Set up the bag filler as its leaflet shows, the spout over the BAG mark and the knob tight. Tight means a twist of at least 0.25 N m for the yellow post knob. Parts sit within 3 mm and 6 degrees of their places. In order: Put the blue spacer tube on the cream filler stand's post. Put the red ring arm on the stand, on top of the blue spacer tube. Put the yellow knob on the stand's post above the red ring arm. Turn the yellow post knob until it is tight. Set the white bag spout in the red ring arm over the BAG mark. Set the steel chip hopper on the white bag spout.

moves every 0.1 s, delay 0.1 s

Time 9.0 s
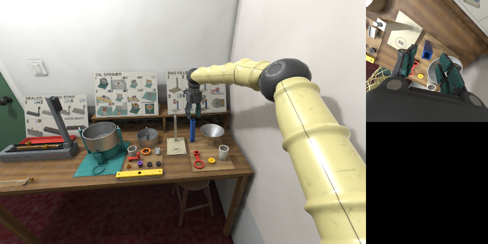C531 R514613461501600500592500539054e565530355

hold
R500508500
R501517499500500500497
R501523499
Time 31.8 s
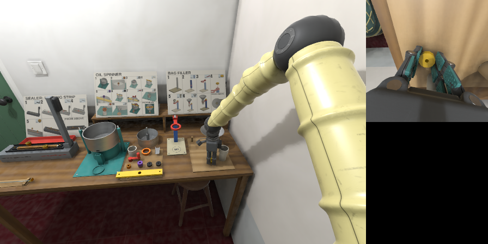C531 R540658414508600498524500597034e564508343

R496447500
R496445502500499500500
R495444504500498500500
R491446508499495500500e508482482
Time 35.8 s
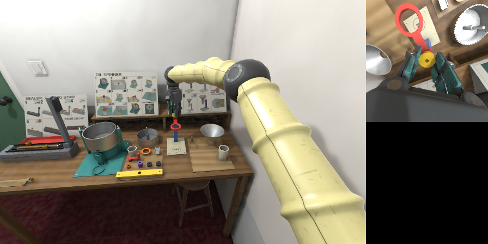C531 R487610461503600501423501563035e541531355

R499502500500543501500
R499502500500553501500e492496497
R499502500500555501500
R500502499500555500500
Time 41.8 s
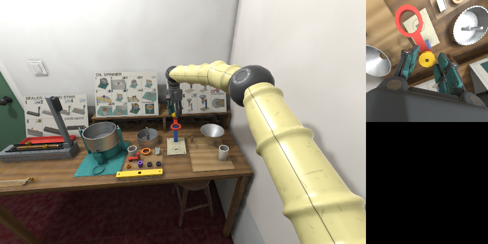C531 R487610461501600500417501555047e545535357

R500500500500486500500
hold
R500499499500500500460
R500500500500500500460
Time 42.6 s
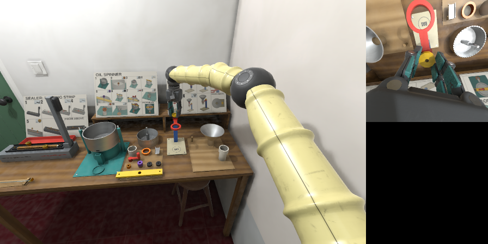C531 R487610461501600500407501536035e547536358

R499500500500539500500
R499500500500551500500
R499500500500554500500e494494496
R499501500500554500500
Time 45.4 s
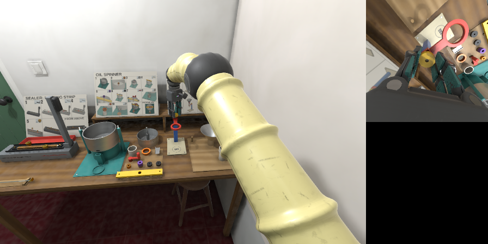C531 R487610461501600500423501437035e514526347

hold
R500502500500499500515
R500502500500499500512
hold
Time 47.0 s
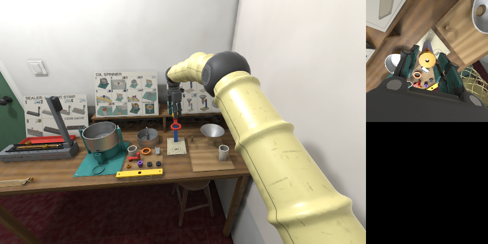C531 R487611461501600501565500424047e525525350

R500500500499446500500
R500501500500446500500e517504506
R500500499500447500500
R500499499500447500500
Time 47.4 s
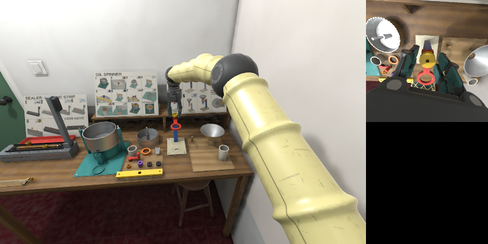C531 R487611461501600500600499494047e531527352

R499499500500446500500
R500499500500446500500
R500500500500446500500
R500500500500446500500
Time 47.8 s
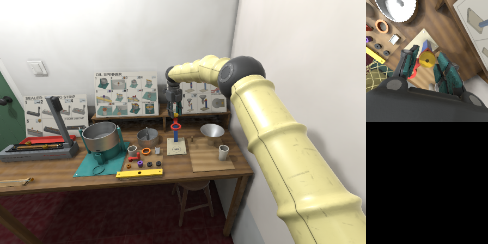C531 R487610461501600500573499568047e536528354

R500500500500447500500
R499500499500447500500e513508505
R500499499500446500500
R501500500500446500500
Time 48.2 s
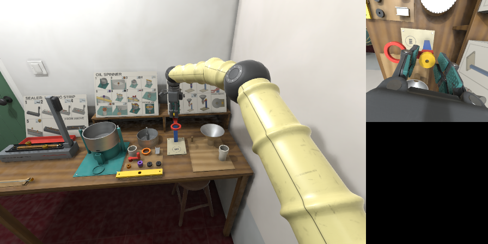C531 R487610461501600500502500600047e541531355

R500500500500446500500
R499500500500446500500
R500499500500446500500
R500500500500448500500
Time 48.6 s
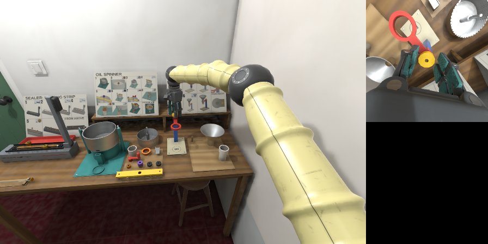C531 R487610461501600500429500571047e545534357

R499500500500464500500e506507503
hold
hold
R500499499500500500460
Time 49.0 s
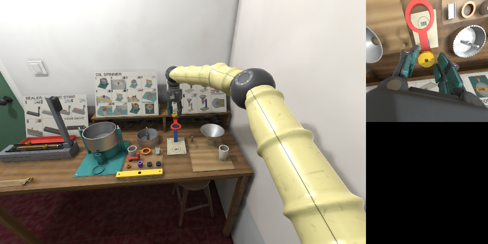C531 R486611461501600500407501536047e547537358

R500500499500500500460
R500500500500500500460
R499500500500500500465
R499500500500502500500
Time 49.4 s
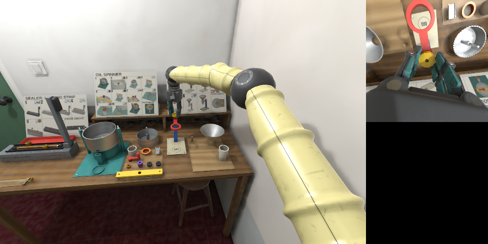C531 R487610461501600500406501535035e547537358

R499500500500518500500
R499500500500539500500
R499500500500551500500
R499500500500554500500e493493496
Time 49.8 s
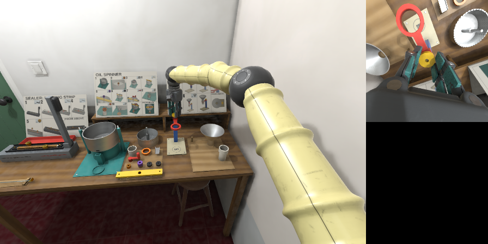C531 R487610461501600500426501568035e546535358

R499501500500554500500
R500501500500554500500
R499501500500554500500
R499501499500554500500e492494497
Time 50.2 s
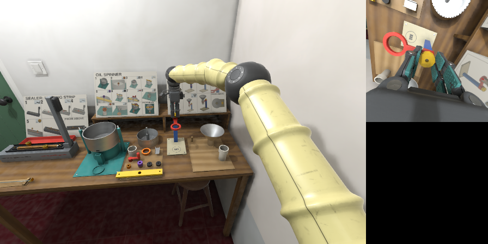C531 R487610461501600500498500600035e542532356

R499501499500554500500
R500501499500554500500
R500501499500554500500
R499501499500554500500
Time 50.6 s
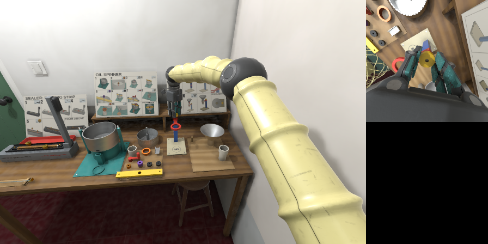C531 R487610461501600500571499571035e538529354

R499501499500554500500e489496497
R499501499500554500500
R500502499500554500500
R500502499500554500500
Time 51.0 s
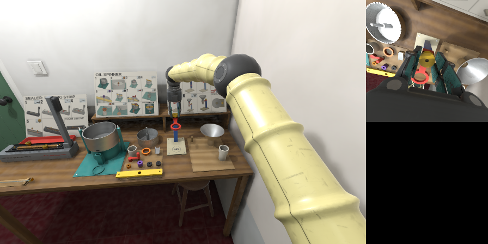C531 R487610461501600501600499497035e533527352

R499502499500553500500
R499502499500553500500
R499502499500554500500e489498497
R499502499500555500500
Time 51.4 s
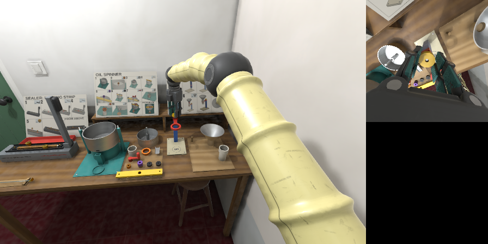C531 R487610461501600500568499427035e526526350

R500502499500554501500
R499502499500554500500
R499502499500554500500
R499502500500554500500
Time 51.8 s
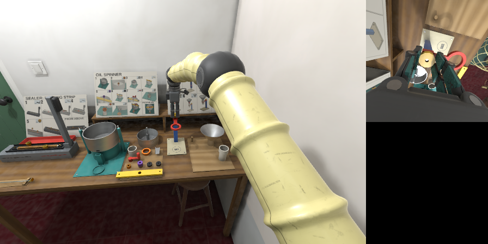C531 R487610461501600500494500400035e521525349

R500502500500554500500
R500502500500552500500
R500502500500536500500
R500502500500515500500
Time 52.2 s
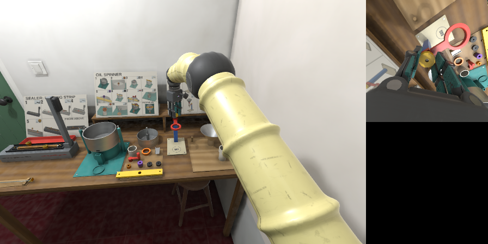C531 R487610461500600500427501432035e515525347

hold
hold
R500502500500500500515
R500502500500500500512
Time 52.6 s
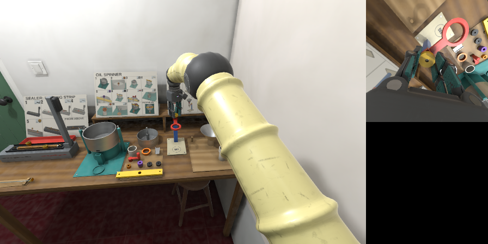C531 R487610461500600500422501437035e514525346

hold
hold
R500500500500491500500
R500500500500471500500
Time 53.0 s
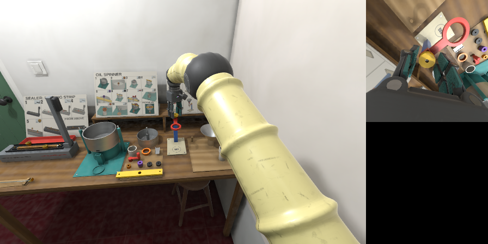C531 R487611461500600500423501436047e514525346

R500500500500453500500
R500499500500447499500e517499505
R500499499500446499500
R500499499500446500500
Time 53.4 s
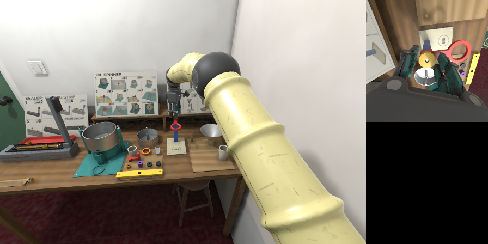C531 R487611461501600500480501402047e519525348

R500500500500447500500
R499499500500446500500
R500499500499446500500
R500499500499446500500
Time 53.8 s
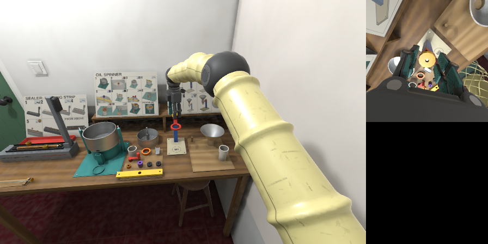C531 R487611461501600500557500418047e525525350

R500500500500446500500
R500500499500446500500
R499500499500446500500
R500500500500446500500e516506505
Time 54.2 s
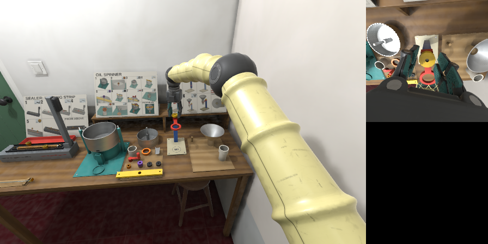C531 R487611461501600500599499484047e530526352

R500500500500447500500
R500500500500447500500
R500499500500446500500
R499500499500446500500
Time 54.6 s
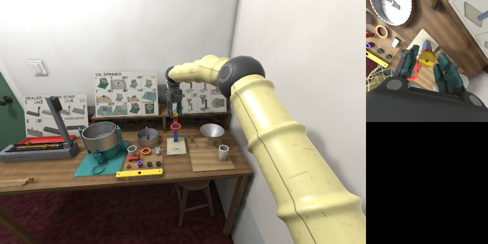C531 R487611461501600500580499560047e536528353

R500500500500446500500
R500500500500446500500
R500499500500447500500e512508505
R500499500500447500500
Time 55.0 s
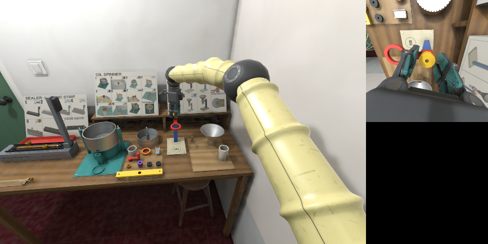C531 R487611461501600500512500599047e540531355

R500500500500446500500
R499500499500446500500
R499499499500446500500
R500500500500447500500e510509504
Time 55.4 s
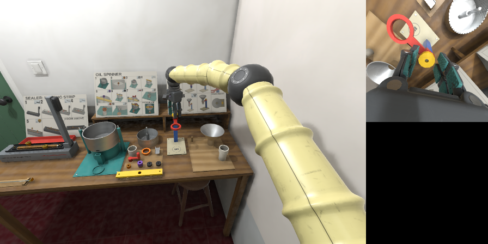C531 R487611461501600500437500577047e545534357

R500500500500455500500
R500500500500475500500
hold
hold
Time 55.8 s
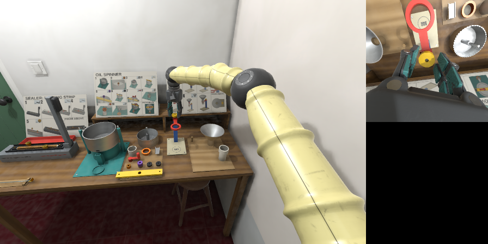C531 R487611461501600500406501535047e547537358

R500500500500500500460
R500500500500500500460
R500500500500500500460
R499500500500500500490
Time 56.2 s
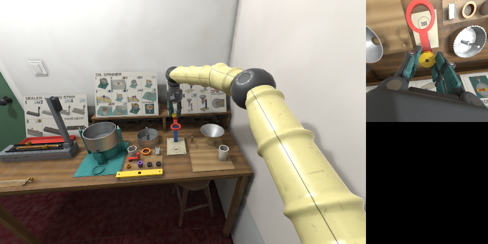C531 R487611461501600500406501535035e547537358

R499500500500509500490
R499500499500529500490
R499500499500546500500
R499500499500554500500e494494497
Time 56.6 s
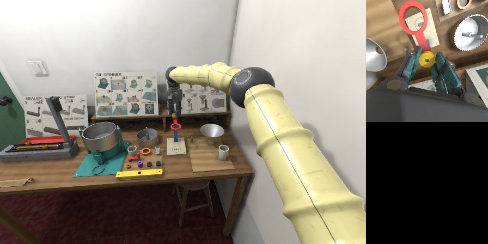C531 R487611461501600500420501560034e546536358

R499500499500555500500
R499500499500554500500
R499500499500554500500
R499500499500554500500
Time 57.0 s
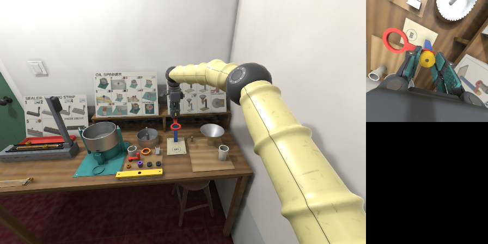C531 R487611461501600500488500599034e543533356

R499501499500554500500
R499501499500554500500e491495497
R499501499500554500500
R499501499500554500500
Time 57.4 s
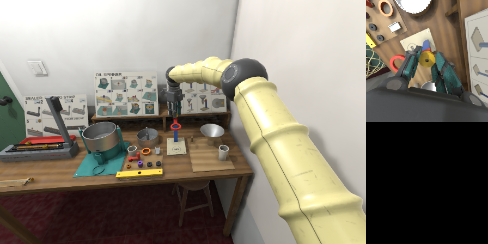C531 R487611461501600500563499577034e539530355

R499501499500554500500
R499501499500554500500
R499501499500554500500
R500501499500554500500e489496497
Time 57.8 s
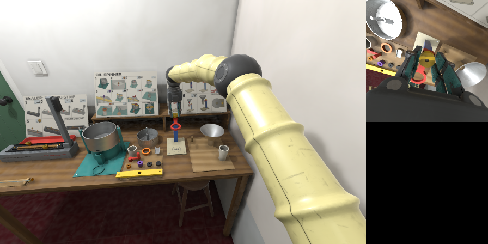C531 R487611461501600500600499508034e533527353

R500501499500554500500
R500501500500554500500
R500501500500554500500
R500502500500554500500
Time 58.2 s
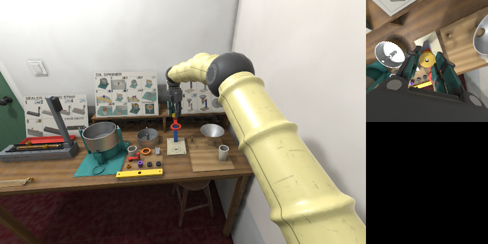C531 R487611461501600500575499434034e528526351

R500502500500554500500
R500502500500554500500e489499496
R500502500500554500500
R500502500500554500500
